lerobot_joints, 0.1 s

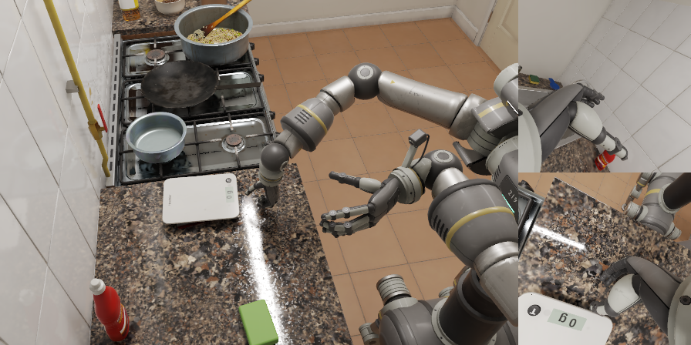R joints 102 47 -119 80 -89 61 54, 640 -335 957, 67 -25 -70, -66 24 -71, 38, tips 13 14 105, 19 65 105, 5 64 105, -8 34 56, -18 33 50. L joints 128 29 -94 121 -145 104 -1, 570 44 1408, 92 -39 -11, -39 -92 -4, 81, tips 13 10 103, 18 -89 104, 3 -90 105, -11 -90 102, -24 -88 86. Torso joints 280. Camera 768 501 2011, -11 -66 -75, -98 17 -1
{"right_j1.pos": 102.0, "right_j2.pos": 46.7, "right_j3.pos": -118.8, "right_j4.pos": 79.7, "right_j5.pos": -88.7, "right_j6.pos": 61.4, "right_j7.pos": 53.6, "right_grip.pos": 47, "right_thumb_x.pos": 12.7, "right_thumb_y.pos": 14.4, "right_thumb_z.pos": 104.7, "right_index_x.pos": 19.4, "right_index_y.pos": 64.7, "right_index_z.pos": 105.4, "right_middle_x.pos": 5.0, "right_middle_y.pos": 64.4, "right_middle_z.pos": 105.1, "right_ring_x.pos": -8.2, "right_ring_y.pos": 33.9, "right_ring_z.pos": 55.6, "right_little_x.pos": -17.8, "right_little_y.pos": 32.8, "right_little_z.pos": 50.1, "left_j1.pos": 128.4, "left_j2.pos": 29.2, "left_j3.pos": -94.1, "left_j4.pos": 121.1, "left_j5.pos": -145.2, "left_j6.pos": 103.7, "left_j7.pos": -0.8, "left_grip.pos": 100, "left_thumb_x.pos": 12.7, "left_thumb_y.pos": 10.4, "left_thumb_z.pos": 103.3, "left_index_x.pos": 17.7, "left_index_y.pos": -89.0, "left_index_z.pos": 104.3, "left_middle_x.pos": 3.4, "left_middle_y.pos": -89.5, "left_middle_z.pos": 105.3, "left_ring_x.pos": -10.5, "left_ring_y.pos": -90.1, "left_ring_z.pos": 102.1, "left_little_x.pos": -23.6, "left_little_y.pos": -87.9, "left_little_z.pos": 85.7, "t1.pos": 280.3}

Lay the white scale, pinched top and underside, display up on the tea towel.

{"right_j1.pos": 108.3, "right_j2.pos": 49.8, "right_j3.pos": -120.3, "right_j4.pos": 87.5, "right_j5.pos": -88.1, "right_j6.pos": 65.2, "right_j7.pos": 56.9, "right_grip.pos": 69, "right_thumb_x.pos": 12.7, "right_thumb_y.pos": 3.3, "right_thumb_z.pos": 104.7, "right_index_x.pos": 19.4, "right_index_y.pos": 74.7, "right_index_z.pos": 105.4, "right_middle_x.pos": 5.0, "right_middle_y.pos": 74.4, "right_middle_z.pos": 105.1, "right_ring_x.pos": -8.2, "right_ring_y.pos": 33.9, "right_ring_z.pos": 55.4, "right_little_x.pos": -17.6, "right_little_y.pos": 32.8, "right_little_z.pos": 50.3, "left_j1.pos": 128.2, "left_j2.pos": 29.2, "left_j3.pos": -94.2, "left_j4.pos": 121.1, "left_j5.pos": -145.4, "left_j6.pos": 103.6, "left_j7.pos": -0.7, "left_grip.pos": 100, "left_thumb_x.pos": 12.7, "left_thumb_y.pos": 10.4, "left_thumb_z.pos": 103.3, "left_index_x.pos": 17.7, "left_index_y.pos": -89.0, "left_index_z.pos": 104.3, "left_middle_x.pos": 3.4, "left_middle_y.pos": -89.5, "left_middle_z.pos": 105.3, "left_ring_x.pos": -10.5, "left_ring_y.pos": -90.1, "left_ring_z.pos": 102.1, "left_little_x.pos": -23.6, "left_little_y.pos": -87.9, "left_little_z.pos": 85.7, "t1.pos": 281.5}
